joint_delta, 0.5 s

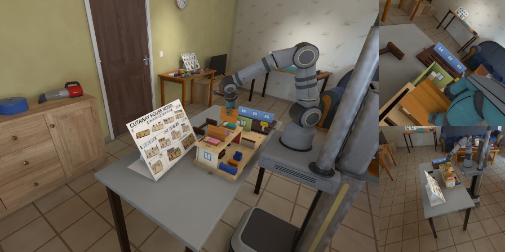R joints -42 10 -22 114 -33 72 129, 410 29 221, 7 1 -100, -4 -100 -1, 3, tips 13 29 104, 20 45 106, 5 46 105. Torso joints 575. Base. Camera 33 959 637, 51 -73 -46, -81 -58 2

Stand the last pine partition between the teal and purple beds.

R494552514517513449545497t502512496i498493497m499494497 B500500500
